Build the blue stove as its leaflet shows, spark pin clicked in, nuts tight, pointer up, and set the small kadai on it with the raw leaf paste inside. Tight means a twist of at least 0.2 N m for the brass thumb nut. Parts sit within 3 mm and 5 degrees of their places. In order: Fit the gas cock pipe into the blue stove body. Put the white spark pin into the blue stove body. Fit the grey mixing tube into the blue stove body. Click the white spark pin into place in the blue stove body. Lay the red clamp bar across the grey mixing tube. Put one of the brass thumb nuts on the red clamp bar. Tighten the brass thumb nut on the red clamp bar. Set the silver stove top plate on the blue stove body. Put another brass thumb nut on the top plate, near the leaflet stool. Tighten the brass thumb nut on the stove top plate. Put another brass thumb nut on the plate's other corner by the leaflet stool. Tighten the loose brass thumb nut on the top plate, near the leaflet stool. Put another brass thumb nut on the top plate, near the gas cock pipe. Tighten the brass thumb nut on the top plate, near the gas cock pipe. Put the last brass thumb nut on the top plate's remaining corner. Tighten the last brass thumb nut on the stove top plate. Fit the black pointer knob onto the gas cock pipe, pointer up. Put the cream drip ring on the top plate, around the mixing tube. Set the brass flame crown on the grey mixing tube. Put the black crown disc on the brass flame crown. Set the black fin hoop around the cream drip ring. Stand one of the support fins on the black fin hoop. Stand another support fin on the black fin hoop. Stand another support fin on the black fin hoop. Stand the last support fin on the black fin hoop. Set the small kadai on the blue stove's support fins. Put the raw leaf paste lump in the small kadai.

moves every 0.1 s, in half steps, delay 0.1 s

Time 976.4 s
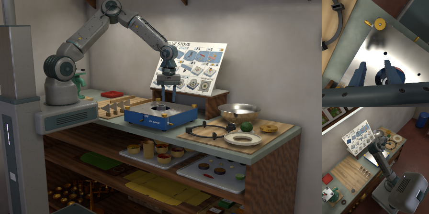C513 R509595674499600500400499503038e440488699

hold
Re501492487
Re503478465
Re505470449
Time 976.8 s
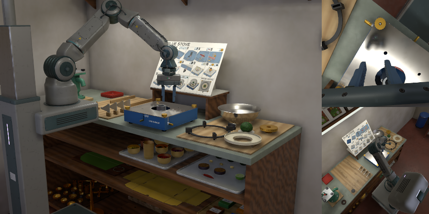C513 R509595674500600500400499503038e440488698

R500500500e504472443
Re504476443
Re506478445
Re507480446
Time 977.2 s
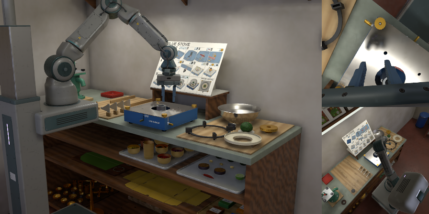C513 R509595674500600500400500503038e441482687

Re506484448
Re506488448
hold
hold
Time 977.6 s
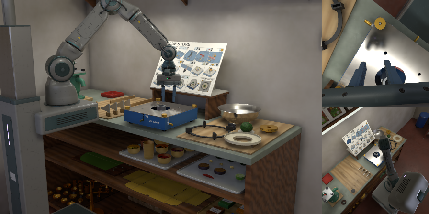C513 R509595674500600500400500503038e442479676

hold
hold
hold
B500500501
B498500506
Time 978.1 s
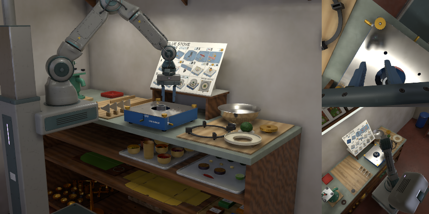C513 R509595674500600500400500503038e443479675

B495500513
B492500522
R499498501 B490500528
B487500535
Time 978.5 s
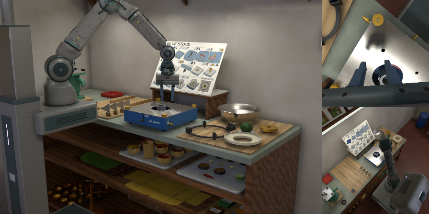C513 R507595677500600500400500500038e440479676

R499500501 B484499542
B482499548
R499500501 B480499554
B478499558
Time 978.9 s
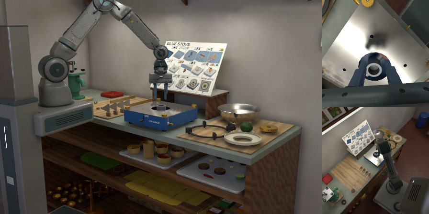C513 R498595688500600500401500488038e432479679

B476499565
B474498570
B472498575
B471498578
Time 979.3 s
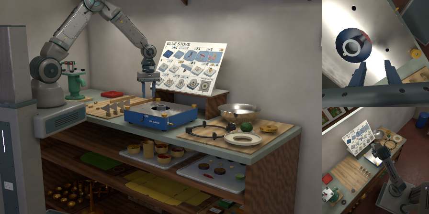C513 R481595702499600500405500470038e418479681

B470498580
R500500500 B469498583
B469497586
R499500501500498500500 B468497588
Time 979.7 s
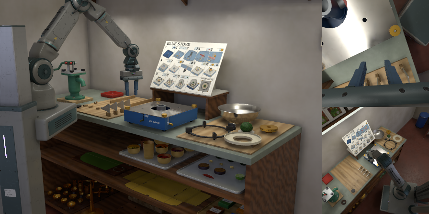C513 R458595715499600500414500449038e401479679

R499500501 B468497588
B467497586
B468497587
B468497586
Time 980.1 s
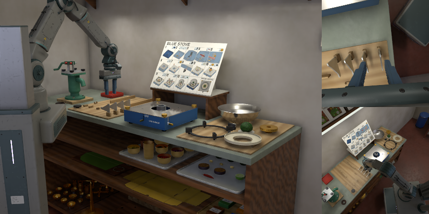C513 R428595722500600500431500428038e383479674

B469497583
B470497580
B471497578
B473497574
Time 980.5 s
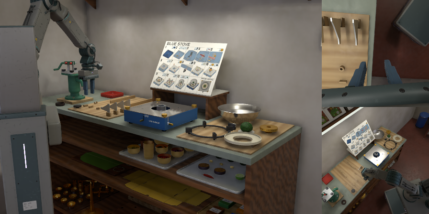C513 R400595722500600500450500413038e368479664

B474498569
R503500500e508498497 B476498563
B478498559
B480498555
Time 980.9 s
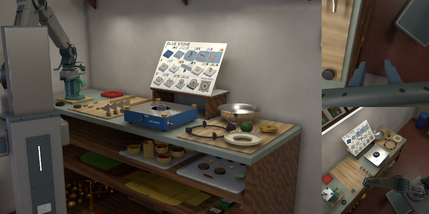C513 R377595716500600500469500405038e358479653

B482498549
B485498543
R501500501500502500500 B487499536
B490499529
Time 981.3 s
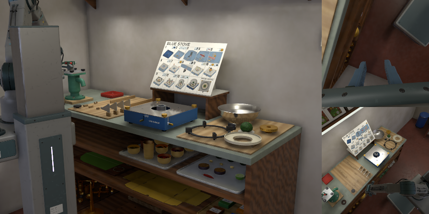C513 R361595710500600500484500401038e352479644

B492499521
R503500500 B495499515
hold
B496499499
